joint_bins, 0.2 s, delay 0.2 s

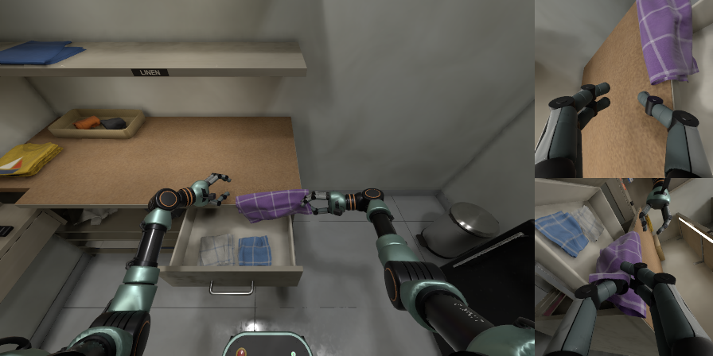R joints 29 13 46 86 -87 -79, 573 -144 823, 14 95 -28, 46 19 87, 0, tips 0 1 144, 12 3 146, -12 5 148. L joints 10 11 90 58 -57 -31, 623 159 866, 63 -62 -47, -59 0 -81, 38, tips 0 28 146, 12 -27 146, -12 -27 146. Torso joints 705. Base. Head 0 48. Camera 133 0 1465, 67 0 -74, 0 -100 0

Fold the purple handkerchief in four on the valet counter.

127 127 130 128 129 129 0 128 128 128 128 128 128 128 128 128 128 128 128 128 128 128 78 128 128 128 128 128 128 128 128 128 128 128 127 128 128 128
